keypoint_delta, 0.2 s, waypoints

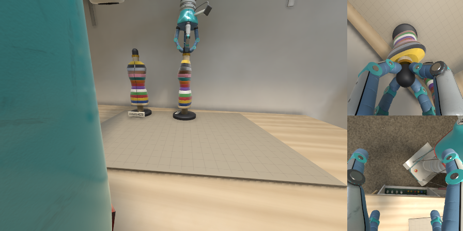R 318 -180 -143, -12 94 -33, -63 19 75, 126, tips 0 -73 123, 72 0 123, 0 72 123, -72 0 123. L 52 -107 539, 0 100 -1, 0 -1 -100, 19, tips 0 17 122, 16 0 121, 0 -16 122, -17 0 121. Base. Head 56 18. Camera 189, 0 31 95, 100 0 0

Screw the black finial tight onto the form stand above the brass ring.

R500499499502502502502501502r500500500 L501500500496500504502500494t500501500i500500500r500500500 B500500500 E499500
